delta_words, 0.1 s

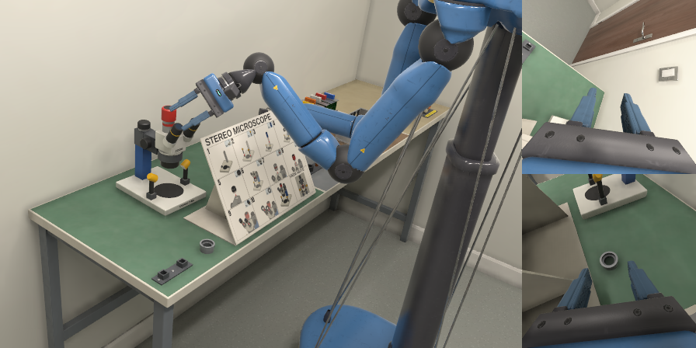R 55 795 1663, -60 64 -48, -63 0 78, 62. L -138 507 1245, -79 55 -29, -61 -74 28, 43. Base. Camera 857, 5 46 89, 99 -11 0

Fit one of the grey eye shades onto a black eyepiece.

R left 4 down 3 near 3 tipaway 0 L right 0 B500500500
